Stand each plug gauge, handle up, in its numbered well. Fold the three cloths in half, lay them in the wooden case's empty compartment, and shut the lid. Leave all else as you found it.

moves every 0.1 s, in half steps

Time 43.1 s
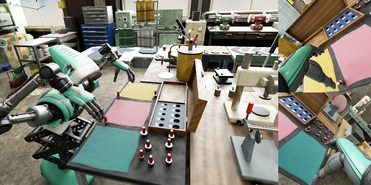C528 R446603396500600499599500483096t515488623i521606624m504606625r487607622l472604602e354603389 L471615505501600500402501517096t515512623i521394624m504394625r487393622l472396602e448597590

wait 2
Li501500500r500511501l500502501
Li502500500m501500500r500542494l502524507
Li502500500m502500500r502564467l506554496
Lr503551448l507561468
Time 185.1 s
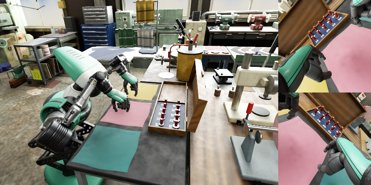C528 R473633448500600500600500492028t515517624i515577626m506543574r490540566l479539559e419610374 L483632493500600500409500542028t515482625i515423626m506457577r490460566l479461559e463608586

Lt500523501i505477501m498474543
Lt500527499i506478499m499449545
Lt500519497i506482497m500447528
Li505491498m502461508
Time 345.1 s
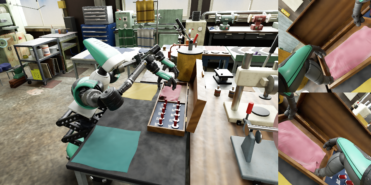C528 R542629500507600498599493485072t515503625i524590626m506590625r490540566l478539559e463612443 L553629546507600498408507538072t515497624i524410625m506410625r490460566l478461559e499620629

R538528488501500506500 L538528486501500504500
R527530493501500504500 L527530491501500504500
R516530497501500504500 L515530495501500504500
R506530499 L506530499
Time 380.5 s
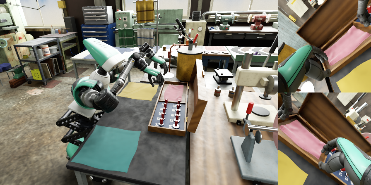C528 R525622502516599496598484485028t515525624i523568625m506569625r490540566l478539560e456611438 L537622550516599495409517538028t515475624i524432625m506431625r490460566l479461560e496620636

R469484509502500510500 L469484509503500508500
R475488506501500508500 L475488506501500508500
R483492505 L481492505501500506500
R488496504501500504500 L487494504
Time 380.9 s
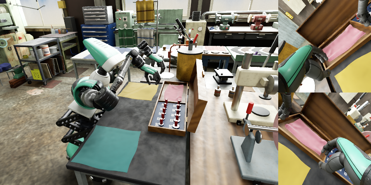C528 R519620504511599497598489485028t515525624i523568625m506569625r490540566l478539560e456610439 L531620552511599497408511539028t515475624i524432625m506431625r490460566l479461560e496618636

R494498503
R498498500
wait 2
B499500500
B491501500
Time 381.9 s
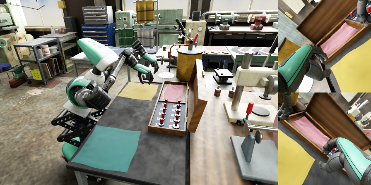C528 R505620508509600497598490485028t515525624i523568625m506569625r490540566l478539560e443609442 L516620555510599497408510539028t515475624i524432625m506431625r490460566l479461560e482618640

B445504500
B452504500
B464503500
B479502500
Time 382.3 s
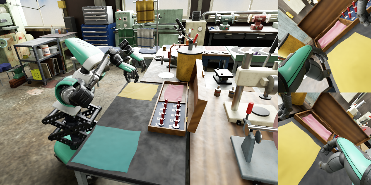C528 R483619513510599497598490485028t515525624i523568625m506569625r490540566l478539560e422609447 L495619561511599497408511538028t515475624i524432625m506431625r490460566l479461560e461618645

hold
hold
L506502499
hold
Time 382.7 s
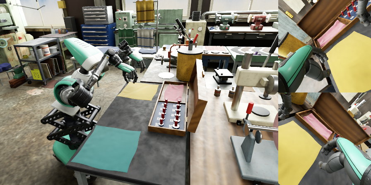C528 R483620513509600497598490485028t515525624i523568625m506569625r490540566l478539560e421609448 L495620561510599497408510538028t515475624i524432625m506431625r490460566l479461560e460618645

hold
hold
hold
hold
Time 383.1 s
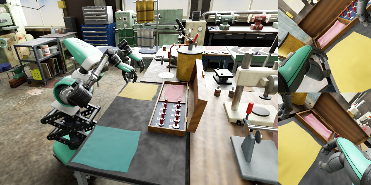C528 R482620513510599497598490485028t515525624i523568625m506569625r490540566l478539560e421609448 L494619561510599497408511539028t515475624i524432625m506431625r490460566l479461560e460618645

hold
hold
R494504503t500502500 L494504503t500499500m500501500
R491510506500502502500t501507499i500498500m500497500r500500499l501500499 L491510506t501494499i499502500m500503499r500500499l500500499
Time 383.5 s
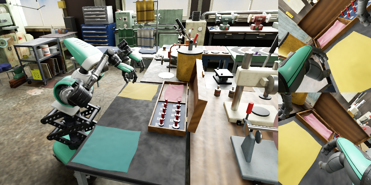C528 R482620514509600497598490485027t515526624i523568625m506569625r490540566l478539560e421609448 L494620561510599497408511539028t515474624i524432625m506432625r490460566l479461560e460618646

R484516511t500502500m500498500r500500501l501500500 L486516511500500502500t500498500i500502500m500502500r499500500l501500500
R476520516500504502500t500504499m500498499r501500500l500500499 L480520513501498504500t500496499m500502499
R469526519502504502500t499498500m500499500r500500501l500499500 L472528517501498504500t501491498i500505499m500505499r500500498l500499498
R465532524503504504500l500499500 L467532522501500504500t500501500i500501500m500500501r501500500l500500501
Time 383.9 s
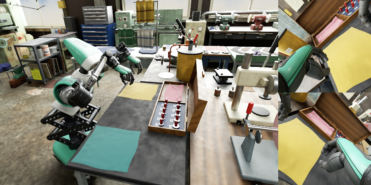C528 R476626517508600498598492482022t515529624i523566625m506566625r490540566l479539559e421610448 L489626565508600497408509538016t516467623i524436625m506436624r490460565l479461558e458621649

R461536525501506504500l500500501 L465536524501500506500t500504501i500499500m500499501r500500501l500500501
R462536527501506504500 L465540524501498506500
R461538525503506506500l500501500 L465542522501498506500
R463540522m500501500 L467540520
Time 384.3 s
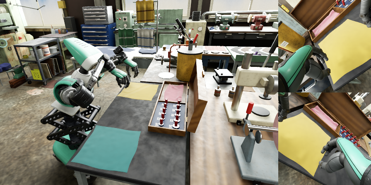C528 R468634523505600499597495478023t515528624i523566625m506566625r490540566l478539560e423611449 L482634570505600498407505537024t515473624i524433625m506434625r490460566l479461560e454625656

R470538517501504504500e505500503 L474536514503500504500
R478534512 L481532509
R487530506 L488530504
R490528504 L492526501
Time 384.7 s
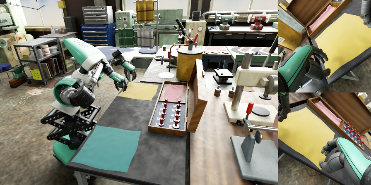C528 R464641525504600499597496477024t515528624i523566625m506567625r490540566l478539560e424612449 L478641571504600499407504537024t515473624i524433625m506434625r490460566l479461560e452628660

R494520501 L494520501e491502510
R496514501 L496514501
hold
R498502500
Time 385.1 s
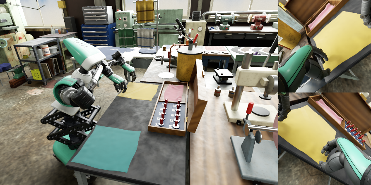C528 R463644525504600499597496477024t515528624i523566625m506567625r490540566l478539560e424613449 L478644571503600499407504537024t515473624i524433625m506434625r490460566l479461560e451629661

hold
hold
R500502500 L498504500
R500508500500500502500 L498508500500500502500
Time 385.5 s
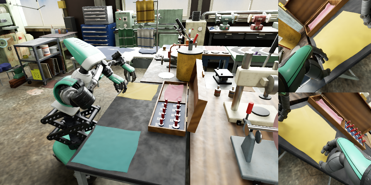C528 R463644525503600499597496477024t515528624i523566625m506567625r490540566l478539560e424613449 L477645571503600499407503537024t515473624i524433625m506434625r490460566l479461560e451629661

R500512500 L498510500
R500510500500500502500 L498510500500500502500
R500506500 L498508500
R498504500 L498506500
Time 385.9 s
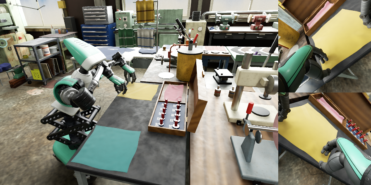C528 R464646525502600499597498477024t515528624i523566625m506567625r490540566l478539560e424614449 L477647571502600499407502537024t515473624i524433625m506434625r490460566l479461560e450630661

R498504498
hold
R500500500
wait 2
R500500500 L500500500
R500502500 L500502500
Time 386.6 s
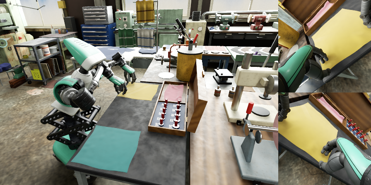C528 R463647525502600499597498477024t515528624i523566625m506567625r490540566l478539560e424614449 L477647572502600499407502537024t515473624i524433625m506434625r490460566l479461560e450630661

R500504500 L500504500
L500504500
R500502500 L498504500
R500504500 L498506500m500499500
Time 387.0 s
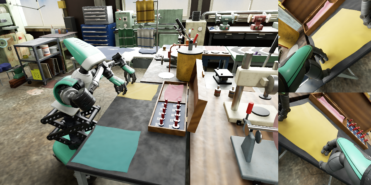C528 R463648525502600499597498477024t515528624i523566625m506567625r490540566l478539560e424615448 L477647571502600499407502537024t515473624i524433625m506434625r490460566l479461560e450630662

R500504500
R500504500 L500504500
hold
Rm500499500
Rt501499501 Lm501499501
hold
Lt500501501
hold
Rt501498500 Lt499501501
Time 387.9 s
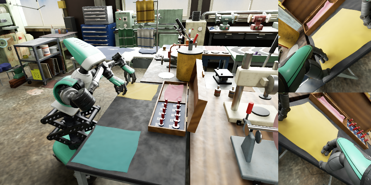C528 R463648525502600499597498477023t515528624i523566625m506566625r490540566l478539560e424615448 L477647572502600499407502537024t515472625i524433625m507434625r490460566l479461560e450630662

R500504500500500502500 L500504500501500504500
R500502500501500506500 Lm500499500
L500504500503500504500t499502500
R500502500t500501500i500498500m500499500 Lt499500500i500502500m499501500
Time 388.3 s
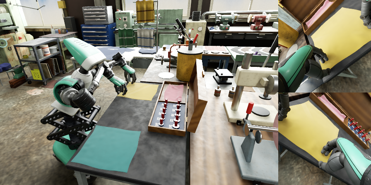C528 R463648525500600500597500477024t516527624i523566625m506566625r490540566l478539560e425615448 L477647572500600500407500537024t515472625i524433625m507434625r490460566l479461560e451630661

Rt500506499m500498500r500500499 L500502500500500500500t500495499i500501500r500500499l500500499
R502504500t500512497i500495499m500495498r500500497l501500497 L502502500t501489497i499503499m499504499r500500497l500500498
R502502500500500500500t501517495i499492498m500492497 L504504499t502484495i499506498m500507497l501500497
R502502500r500500497 L504504499t501485495i499507498m500508497r500500497
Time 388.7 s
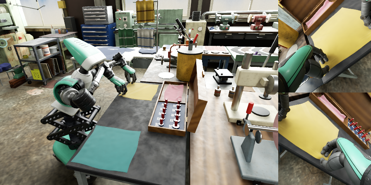C528 R464648525500600500597500477004t516540621i523561624m506560623r490540564l479539557e424615448 L478648571500600500407500537008t516460621i523437624m506439623r490460564l479461558e451630661

R502502500r500500497l501500498 L502502500r500500497l501499497
R504502499500500498500t500504499i500496499m500497500l501500498 L502502500t500499500i500502500m500501500r500500497
Rt500504499r500500497l500500498 L502500500500500498500t499513505i501496502m500496503r500500504l500500503
R504502499t500505499m499497500r500500497l500500498 L504500499t499510505i501499502m500499503l500501504
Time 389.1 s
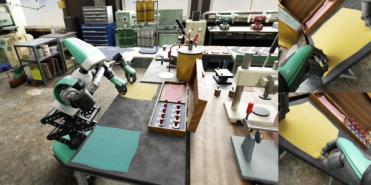C528 R465648525501600500597499477000t516543621i523558624m506557623r490540561l479540555e424616448 L478648571501600500407501537006t516461622i523439624m506440624r490460564l479460557e451630661

Ri499496499m499497499l500500498 Lm500501502
R504504497t500506498m500496499r500501497l500501498 L506504497t499500501i500502501m500503501
R506504497i499495499m500496499l500501498 Li500504501m500503501
L506504497t499496500i500504500m500504500
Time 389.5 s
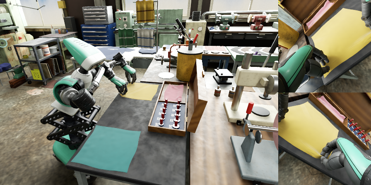C528 R465648525501600500597499477000t516543621i523557624m506556623r490541557l478540552e424616448 L479647571501600499407501537007t515464624i524442626m506443625r490460566l479461560e451630660

R506504499500500500500t501507498r500501499l500501499 L506504499500500498500i500506500m500505500
Rm500496499l500501499 L504504499t500498500i500506500m500505500
R504504497r500501499 Lt500499499i500506500m500505500
Rt501508498i499495499r499501499 Li500506499m500505500
